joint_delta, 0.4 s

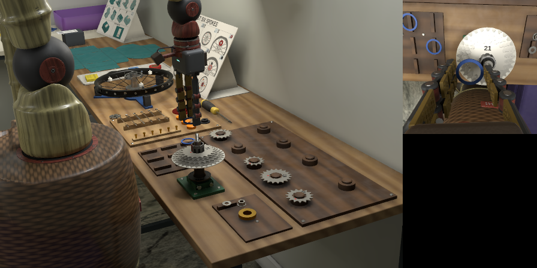R joints -13 -9 36 122 2 32 3, 379 86 995, 0 1 -100, 15 -99 -1, 43. Torso joints 267. Camera -1 -1190 1487, 28 88 -38, 94 -32 -6

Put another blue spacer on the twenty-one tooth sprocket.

R550526528496483454498494
